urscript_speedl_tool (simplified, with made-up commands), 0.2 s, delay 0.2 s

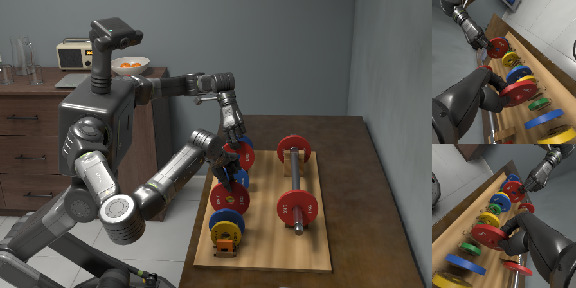R 13 797 1413, 34 94 -3, 10 0 99, 5, tips 16 37 124, 23 57 126, 6 57 125, -10 41 57, -21 40 52. L 43 787 1682, 34 94 -4, 10 0 99, 5, tips 16 -36 123, 24 -57 126, 6 -56 125, -10 -41 58, -21 -40 53. Base. Camera 951, -1 42 91, 100 3 0

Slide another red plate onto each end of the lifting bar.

right: speedl(in_tool([-0.163, -0.094, -0.029, 0.00, 0.00, 0.00]), a=5)
right: rq_move(255)
right: set_thumb([0.000, 0.000, 0.000])
right: set_index([0.000, 0.000, 0.000])
right: set_middle([0.000, 0.000, 0.000])
right: set_ring([0.002, 0.008, -0.004])
right: set_little([0.000, 0.000, 0.000])
left: speedl(in_tool([-0.165, 0.135, -0.042, 0.00, 0.00, 0.00]), a=5)
left: rq_move(254)
left: set_thumb([0.000, 0.000, 0.000])
left: set_index([0.000, 0.005, -0.007])
left: set_middle([0.000, 0.000, 0.000])
left: set_ring([0.000, 0.000, 0.000])
left: set_little([0.000, 0.000, 0.000])
set_base([0.000, 0.000, 0.00])
